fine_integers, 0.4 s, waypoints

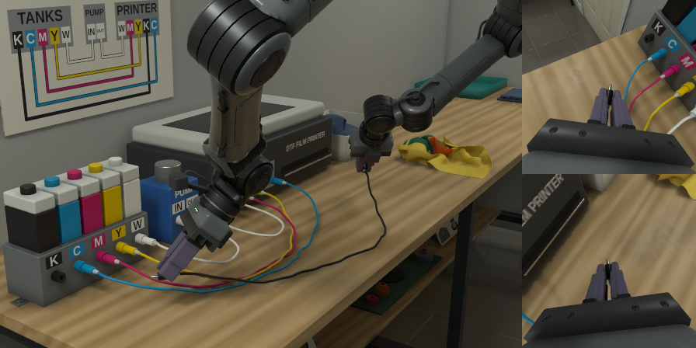R 397 -339 80, 40 -51 -76, -78 -63 0, 12. L 396 380 80, 41 50 -76, 77 -63 0, 12. Base. Camera -313 1140 570, 54 -79 -30, -82 -57 0
39718,-33897,7972,24331,-11609,8915,1209,39592,38013,7985,-24422,-11516,-8903,1209,0,0,0

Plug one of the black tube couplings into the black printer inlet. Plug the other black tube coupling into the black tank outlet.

44595,-24121,8091,27497,-6288,10005,0,44586,42297,8127,-27486,-6183,-10016,48,13,-1,0
